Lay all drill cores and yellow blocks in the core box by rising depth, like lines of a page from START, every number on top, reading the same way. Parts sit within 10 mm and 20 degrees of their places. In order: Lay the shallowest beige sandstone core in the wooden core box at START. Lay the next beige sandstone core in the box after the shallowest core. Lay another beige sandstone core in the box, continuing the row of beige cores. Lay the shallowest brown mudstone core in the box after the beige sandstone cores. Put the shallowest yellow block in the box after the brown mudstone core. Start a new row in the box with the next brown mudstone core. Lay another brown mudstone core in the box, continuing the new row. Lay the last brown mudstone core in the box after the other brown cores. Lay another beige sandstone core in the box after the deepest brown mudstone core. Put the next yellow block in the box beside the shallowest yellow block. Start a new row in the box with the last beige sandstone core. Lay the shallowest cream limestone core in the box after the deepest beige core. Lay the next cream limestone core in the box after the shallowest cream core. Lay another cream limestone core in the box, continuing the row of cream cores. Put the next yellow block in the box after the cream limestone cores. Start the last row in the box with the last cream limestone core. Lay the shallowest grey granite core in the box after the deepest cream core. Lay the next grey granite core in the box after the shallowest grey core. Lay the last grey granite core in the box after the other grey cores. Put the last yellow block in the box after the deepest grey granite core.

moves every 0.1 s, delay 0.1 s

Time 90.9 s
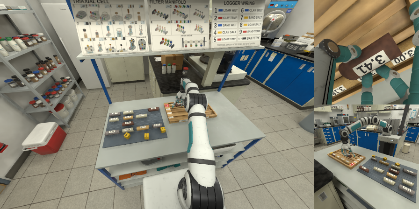C543 R562679450500600500484500599032t500474646i589471645m513519645r487519646l410471645e551589352

hold
R499505499499500500500m499481492r501480491
R499512499498500500500
R499517499498500500500
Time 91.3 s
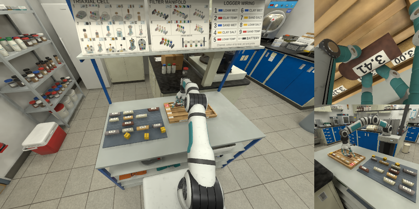C542 R562680450500600499484501599032t500473646i589471645m513519645r487519646l410471645e551590352

R500519499498500500500
R500518499
R500516499
R500510499m500481491r500480491
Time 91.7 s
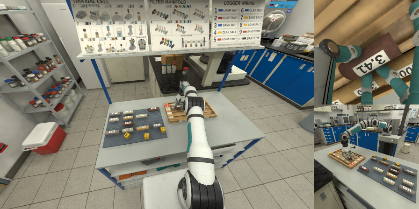C543 R562688450500600496484504599032t500473646i589471645m513519646r487519646l410471645e551597354

R500506498
hold
R500501499
Rt500525485m501481492
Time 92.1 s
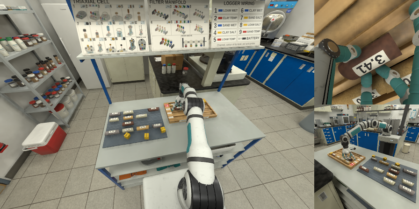C542 R562692450501600497484503599032t500473646i589471645m513518645r487518646l410471645e551599355

hold
R500500499t500520490m497488495r503488495
Rt500507497m500495498r500495498
Rt500499500m500501500r499500500
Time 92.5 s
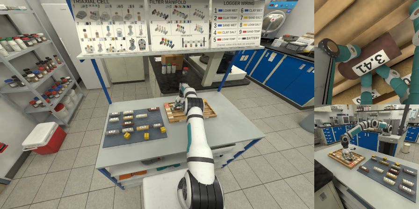C542 R562692450501600497484503599032t500472646i589471645m512518646r487518646l410471645e551599355

R500499499m501500500r499501500
Rm501501500
R500498499t500500499m502501500r499502500
R500496499t500498500m503502500r497503500
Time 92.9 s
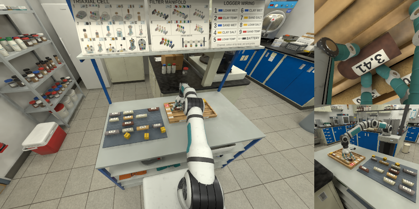C542 R562692450501600497484503599035t500470647i589471645m513520646r486518646l410471645e551599355

R500489499t500497500m504503500r496505500
R499481498m502502500
R493470497t500499500i510497495m502503501r497504501l490497495
R484465497i513496492m502504501r498503501l487496492
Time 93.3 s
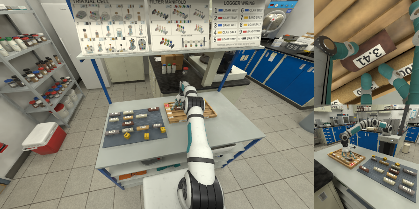C543 R561686450500600497484503599043t500467647i589471645m516522646r483523646l410471645e551596354

R466475497501500500500t500499500i513496492m504505501r498504501l484495489
R450492495502500500500i512496491l487495490
R442499494502500500500i510497493l490496492
R442500494502500501500t500499500i508497494l494498495
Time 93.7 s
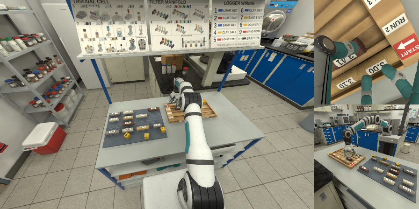C542 R544678449501600499484501599051t500466647i606466635m520527647r481527647l391465633e544588352

R443501495502499501500i505498496r499501500
R443501494502499501500
R442501494502500501500
R444501494502500501500
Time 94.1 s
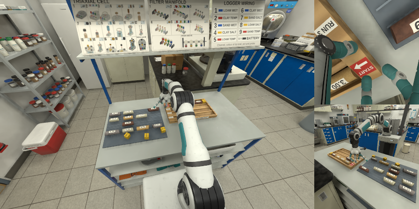C542 R518679447500600502483498599052t500466647i612464630m520528647r480528647l388464630e533584350

R449503495502500501500
R457505496502500501500
R469506497
R481504498501499500500
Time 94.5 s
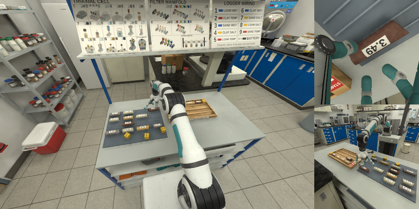C542 R497681446500600504483496598052t500466647i613463629m520528647r480528647l388464630e523586349

R492502498
hold
hold
hold
R502505500
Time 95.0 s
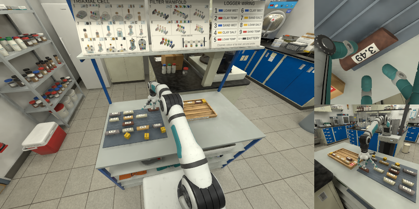C542 R493682445500600505482495598052t500466647i613463629m520528647r480528647l388464630e520587349

R503511500
R502516500
R501518500t500502500m499499500r501499500
R501516500t500504499m498497499r502497499
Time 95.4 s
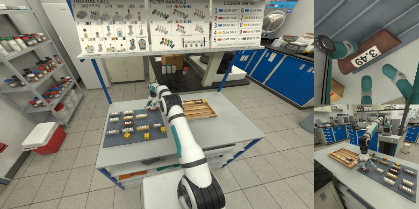C542 R494686446500600505482495598052t500466647i613463629m520528647r480528647l388464630e520590350

R501511500t500501500m499499500r501499500
R501506500
hold
hold
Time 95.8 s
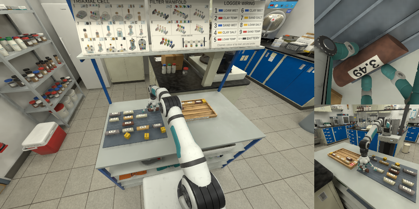C542 R494692446500600505482495598049t500468646i613463629m519526647r481526647l388464630e520593351

Rt500502500m499498500r501498500
Rt500505500m497496500r503496500
Rt500505500m497496500r503496500
Rt500505500m497496500r503496500
Rt500499500m497496500r503496500
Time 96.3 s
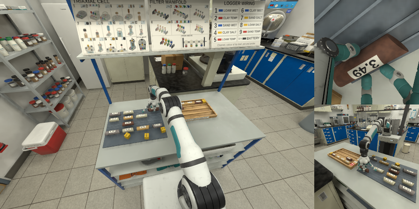C542 R494692446500600505482495598042t500471647i613463629m517523647r483523647l388464630e520593351

Rt500499500m497496500r503496500
Rm499499500r503495500
Rt500503499m499499499r501499499
Rt500512495i499500501m495492495r505493495l501500501
Rt500520490i496501504m490485491r509487491l504501503
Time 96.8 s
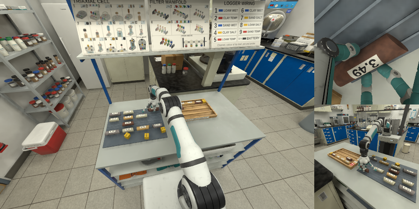C542 R494692446500600505482495598037t500470647i613463629m515521647r486520647l388464630e520593351

Rt500525486i493502506m487481488r512482488l507502506
Rt500524487i493502506m489482489l506502505
Ri494502505r509483490l506502505
Ri494502505m491483490l506502505
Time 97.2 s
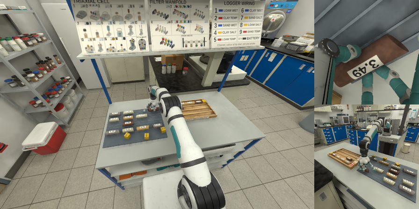C542 R494692446500600505482495598031t500473646i607465635m512519645r489519645l394465635e520593351

Ri495502504l506502504
R502497499
R502489498
R502478498m492482490r507483491l505501503
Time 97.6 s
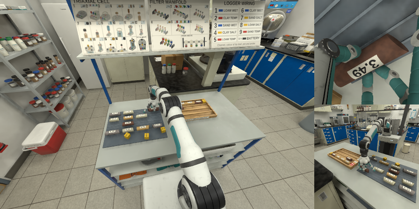C542 R494692446500600505482495598031t500473646i601467639m512519645r489518645l401468640e520593351

R503463498l506502503
R508455497
R528464500
R548480503i499500500m493482490r506482490l504501502
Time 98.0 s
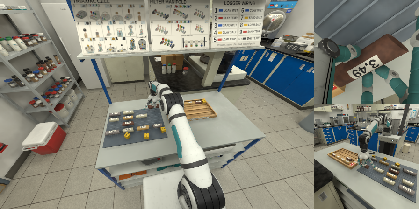C543 R495679445500600505482495598031t500473646i600467640m512518645r488518645l407470643e521585348

R560493505
R561497506
R561501505t500524487i496501502m494481490
R561500505500501500500i494502503
